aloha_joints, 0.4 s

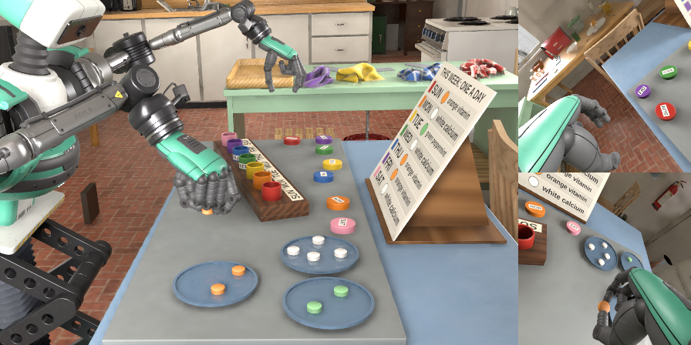R joints 111 80 -78 135 68 -92 73, 469 -277 73, -3 0 -100, 93 -35 -2, 6, tips 18 32 106, 18 61 108, 6 44 64, -10 41 58, -21 40 53. L joints 130 76 -95 91 90 -72 10, 591 423 135, -1 0 -100, -100 9 1, 47, tips 15 -16 125, 24 -78 125, 6 -78 126, -10 -40 66, -22 -39 60. Torso joints 128. Base. Camera 592 -1100 434, -5 94 -33, 100 4 -3
[2.277, 1.334, -1.664, 1.583, 1.562, -1.253, 0.175, 0.49, 0.015, -0.016, 0.125, 0.024, -0.078, 0.125, 0.006, -0.078, 0.126, -0.010, -0.040, 0.066, -0.022, -0.039, 0.060, 1.938, 1.401, -1.362, 2.357, 1.181, -1.601, 1.268, 0.06, 0.018, 0.032, 0.106, 0.018, 0.061, 0.108, 0.006, 0.044, 0.064, -0.010, 0.041, 0.058, -0.021, 0.040, 0.053, 0.128, 0.000, 0.000, 0.000]

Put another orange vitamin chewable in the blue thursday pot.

[2.275, 1.334, -1.666, 1.583, 1.563, -1.250, 0.174, 0.49, 0.015, -0.015, 0.125, 0.024, -0.078, 0.125, 0.006, -0.078, 0.126, -0.010, -0.041, 0.065, -0.022, -0.039, 0.060, 1.987, 1.078, -1.419, 2.316, 1.191, -1.650, 1.403, 0.02, 0.017, 0.033, 0.105, 0.019, 0.056, 0.106, 0.006, 0.045, 0.065, -0.010, 0.042, 0.057, -0.020, 0.040, 0.052, 0.129, 0.000, 0.000, 0.000]
